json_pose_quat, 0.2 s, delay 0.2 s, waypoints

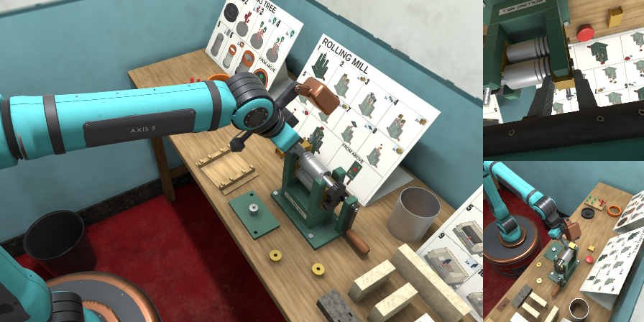R 702 -166 204, 58 -9 -81, 16 99 0, 29. Camera 226 -553 800, 43 53 -73, 77 -64 0
{"arm": {"position": [0.702, -0.166, 0.204], "rotation": [0.310, 0.075, 0.947, -0.024], "gripper": 0.029}}

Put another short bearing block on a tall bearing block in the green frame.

{"arm": {"position": [0.701, -0.166, 0.197], "rotation": [0.311, 0.075, 0.947, -0.024], "gripper": 0.000}}
